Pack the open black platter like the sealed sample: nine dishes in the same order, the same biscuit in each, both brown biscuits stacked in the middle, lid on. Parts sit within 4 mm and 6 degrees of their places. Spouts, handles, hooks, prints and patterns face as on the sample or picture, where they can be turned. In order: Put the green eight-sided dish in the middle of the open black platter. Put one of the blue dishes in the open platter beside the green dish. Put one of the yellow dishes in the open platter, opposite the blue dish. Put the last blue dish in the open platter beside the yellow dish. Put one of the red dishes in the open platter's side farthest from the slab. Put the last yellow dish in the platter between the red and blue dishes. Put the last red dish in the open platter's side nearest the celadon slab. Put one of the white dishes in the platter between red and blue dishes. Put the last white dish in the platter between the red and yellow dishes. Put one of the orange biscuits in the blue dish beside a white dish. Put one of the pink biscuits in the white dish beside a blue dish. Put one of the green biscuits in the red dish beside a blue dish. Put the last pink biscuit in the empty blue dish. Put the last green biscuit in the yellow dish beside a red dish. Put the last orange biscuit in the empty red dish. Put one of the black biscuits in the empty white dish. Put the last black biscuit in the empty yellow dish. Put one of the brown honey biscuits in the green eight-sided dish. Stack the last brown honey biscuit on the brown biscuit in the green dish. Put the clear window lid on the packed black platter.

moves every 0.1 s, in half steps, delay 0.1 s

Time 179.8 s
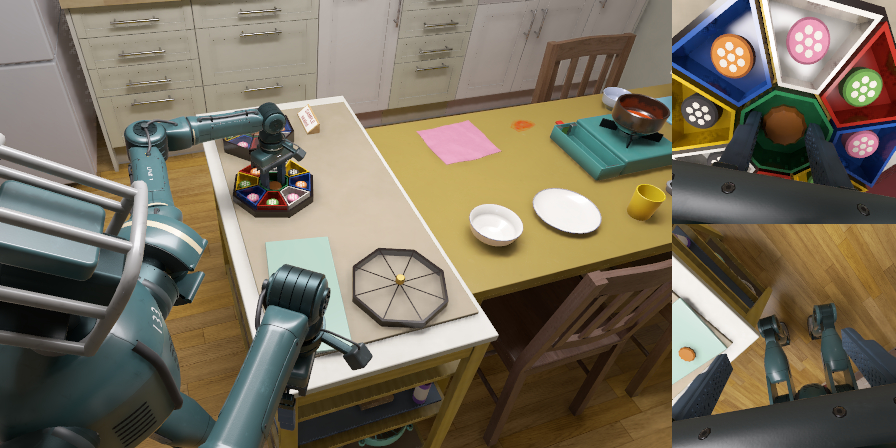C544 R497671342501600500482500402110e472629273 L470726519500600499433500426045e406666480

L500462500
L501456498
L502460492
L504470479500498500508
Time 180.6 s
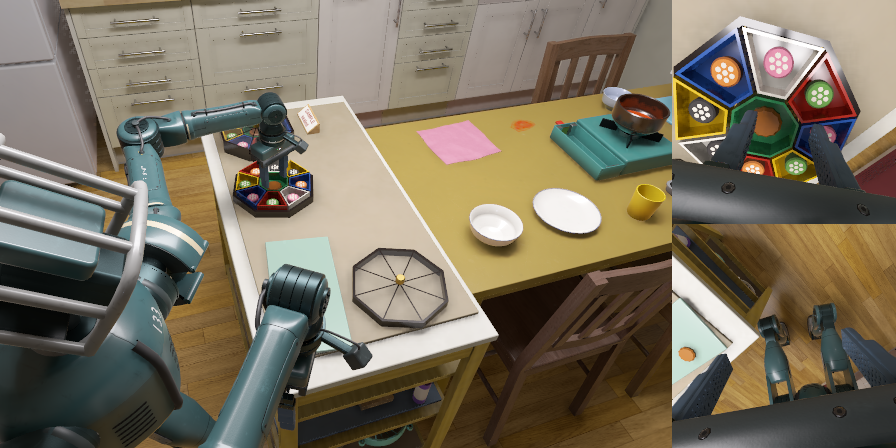C544 R497671342501600500482500402110e472629273 L472714509500600500434500425053e403663479

L524500376498494499500e498504499
L525500374497494501500
L527502370497494501500
L526502372498494499500
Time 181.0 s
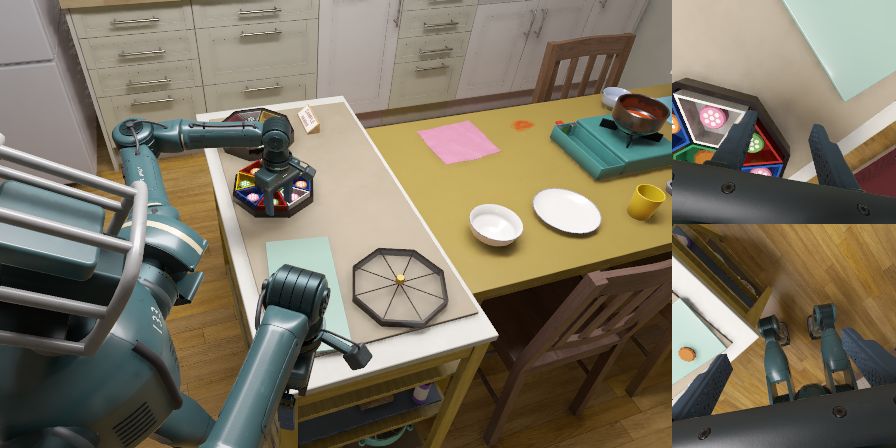C544 R497671342501600500482500402110e472629273 L477714482500600500437500422053e402663479

L525504374498494499500
L526506372e568512521
L526510372499496502500e588520524
L526512372500494500500
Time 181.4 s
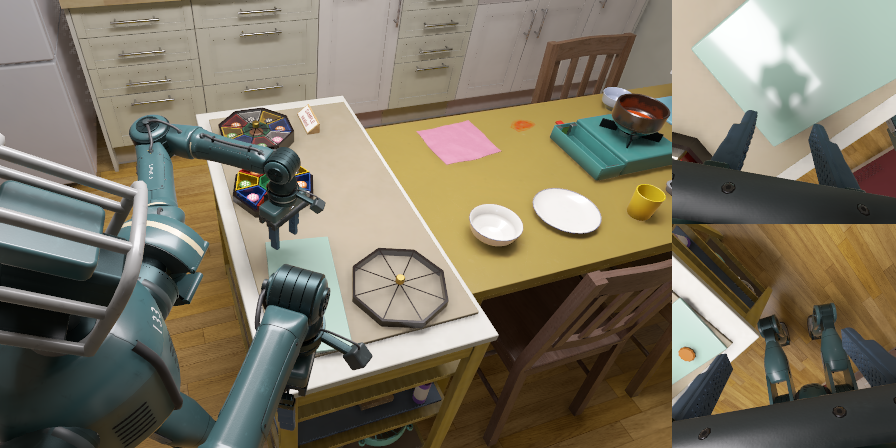C544 R497671342501600500482500402110e472629273 L482715455500600500440500420053e412664482

L525514371498494499500
L524514376497494501500
L522512390497496501500
L519510409498496499500
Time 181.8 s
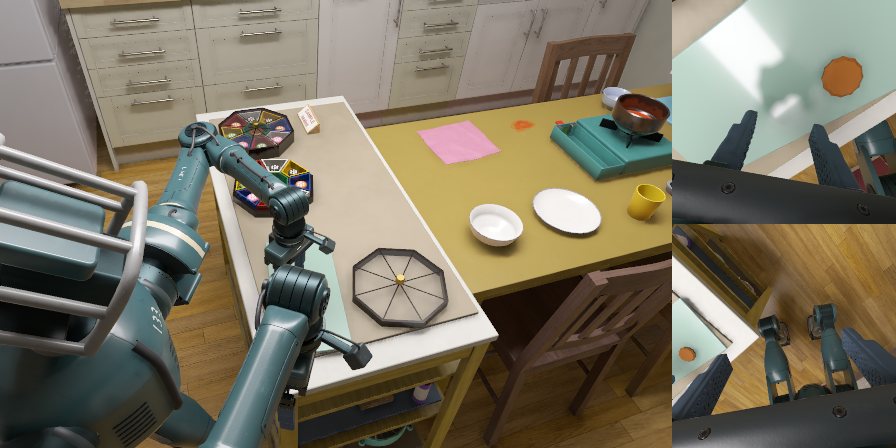C544 R497671342501600500482500402110e472629273 L488718425500600500444500417053e446671484

L513506439
L506504465
L503502486
hold
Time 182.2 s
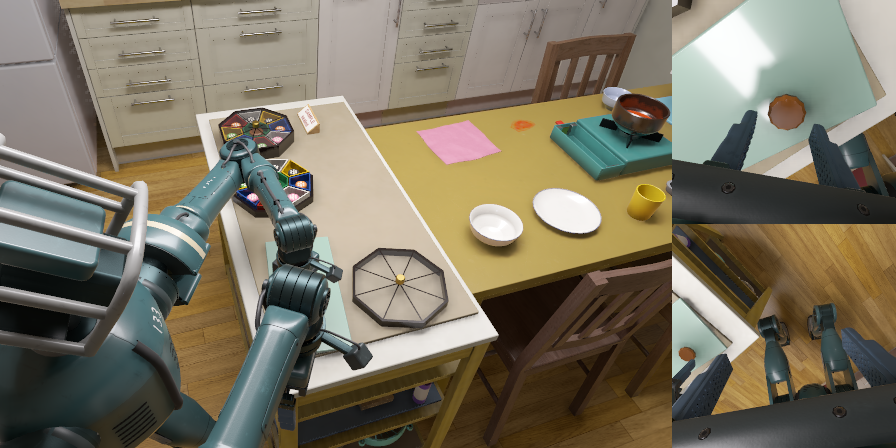C544 R497671342501600500482500402110e472629273 L491719414500600500445500417053e458675481

L501500498
hold
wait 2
L499508502
L499518502
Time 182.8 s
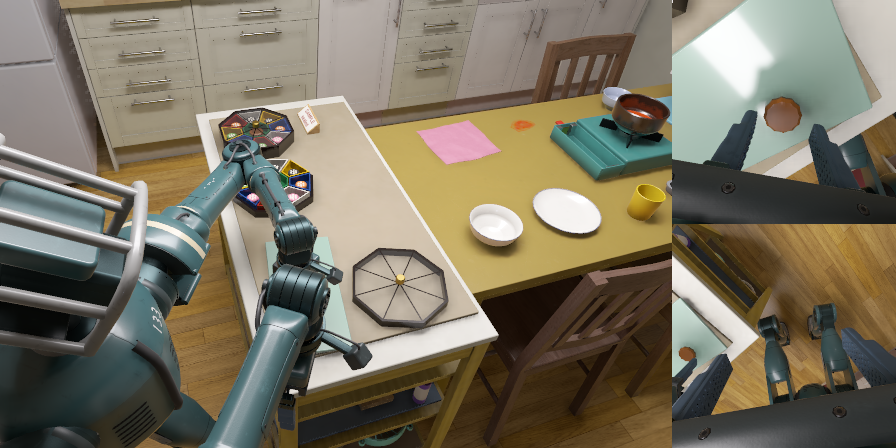C544 R497671342501600500482500402110e472629273 L491720414500600500445500417053e458675481

L499524502
L499524502
L499522502
L500516500
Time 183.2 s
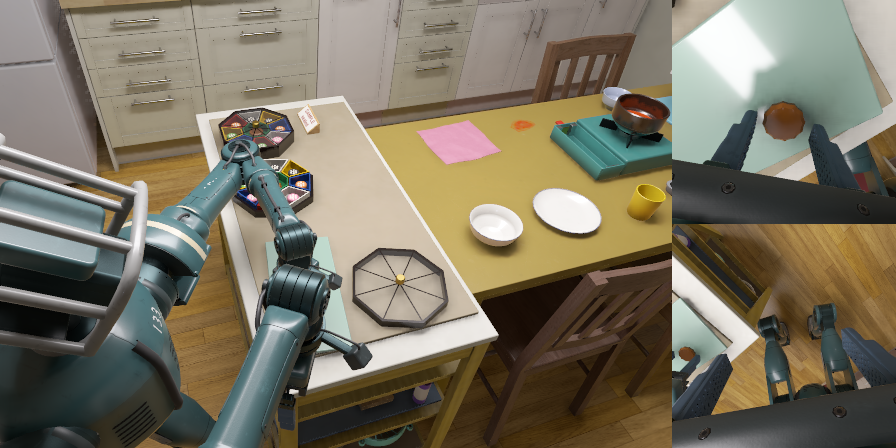C544 R497671342501600500482500402110e472629273 L491725414500600500445500417053e457676481

L500508500
hold
hold
L500500500500500500487
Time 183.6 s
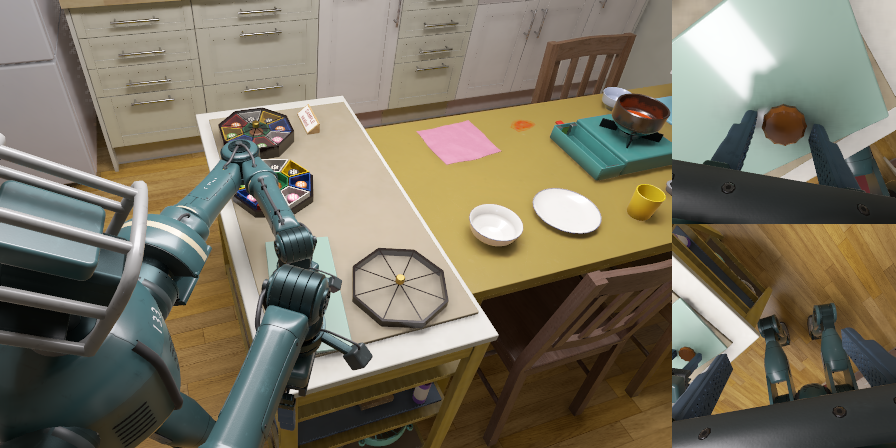C544 R497671342501600500482500402110e472629273 L491726414500600500445500417053e457676481

hold
hold
hold
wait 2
L500488500
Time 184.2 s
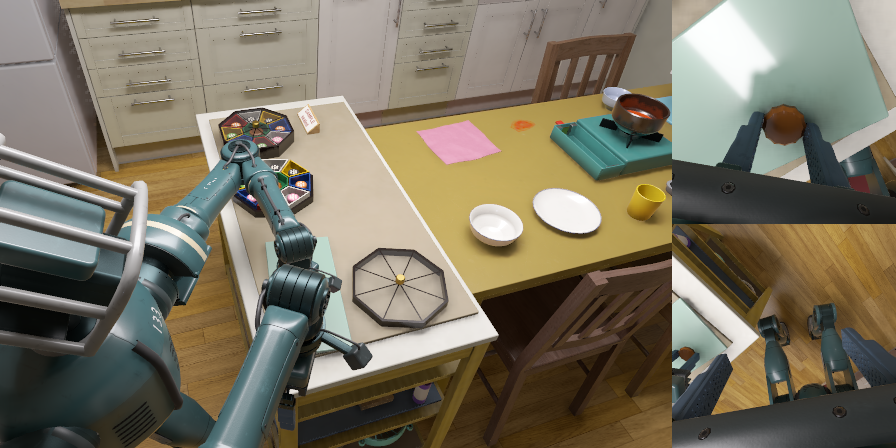C544 R497671342501600500482500402110e472629273 L491726414500600500445500417041e457676481

L500474500
L501460498
L500452500
L498456508
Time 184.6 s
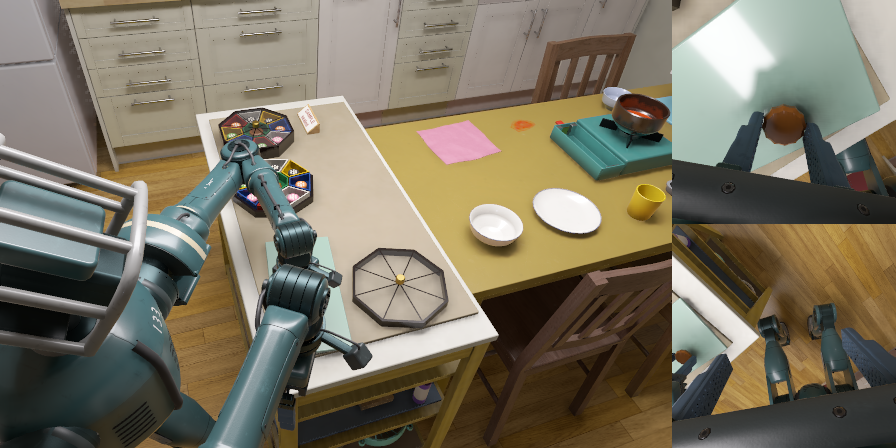C544 R497671342501600500482500402110e472629273 L491721414500600500445500417041e457675481

L495468522
L490482555500502500500
L484494590500504500500
L477498616500504500500e350464518
